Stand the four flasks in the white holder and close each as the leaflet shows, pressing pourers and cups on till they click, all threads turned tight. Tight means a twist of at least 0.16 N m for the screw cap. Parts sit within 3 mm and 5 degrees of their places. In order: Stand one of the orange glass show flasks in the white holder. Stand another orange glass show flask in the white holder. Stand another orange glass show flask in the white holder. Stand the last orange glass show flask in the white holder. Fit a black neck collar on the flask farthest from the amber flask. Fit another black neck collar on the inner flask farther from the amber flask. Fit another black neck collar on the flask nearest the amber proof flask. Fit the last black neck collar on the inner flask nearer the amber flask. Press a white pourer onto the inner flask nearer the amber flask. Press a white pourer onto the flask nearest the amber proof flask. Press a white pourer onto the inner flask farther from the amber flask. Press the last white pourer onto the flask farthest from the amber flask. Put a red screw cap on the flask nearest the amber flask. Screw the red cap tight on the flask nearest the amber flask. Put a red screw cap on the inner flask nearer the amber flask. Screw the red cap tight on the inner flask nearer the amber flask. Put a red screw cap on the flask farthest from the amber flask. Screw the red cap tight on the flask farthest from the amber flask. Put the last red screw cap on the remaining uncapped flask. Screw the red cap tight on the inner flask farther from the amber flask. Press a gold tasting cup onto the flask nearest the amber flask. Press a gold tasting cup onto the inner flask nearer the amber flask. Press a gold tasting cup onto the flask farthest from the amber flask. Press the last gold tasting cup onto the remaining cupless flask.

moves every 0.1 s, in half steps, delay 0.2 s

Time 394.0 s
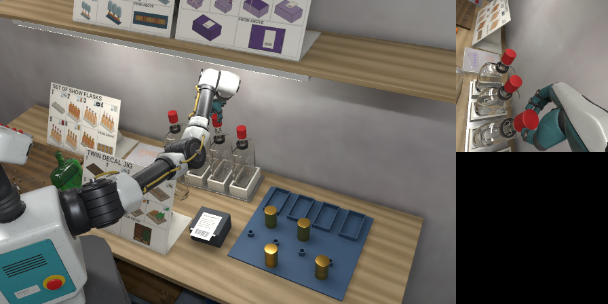C540 R468748594500600500454500589028t514524624i524567625m505566625r490543556l478542551e448714503

R497520495
R497510495
hold
Rt503524493i498489497m501489496
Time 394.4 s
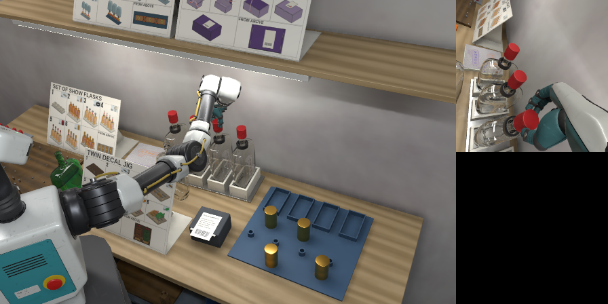C540 R468754594500600500454500589028t514524624i524567625m505566625r490543556l478542551e449717502

Rt504527492i498488497m500488496
Rt504529490i498486496m500486495
R499502494500514500500
R499502494499540498500
R497502495498562501500t504528491
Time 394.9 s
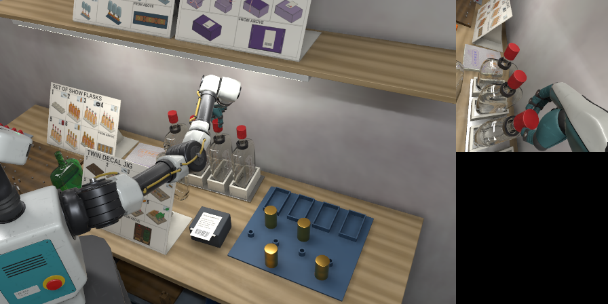C540 R468754594500600500455500589027t514524624i524567625m506566625r490543556l478542551e448717502

R497502495498576501500
R497502495500584500500
R495504496500592500500
R495504496500600500500
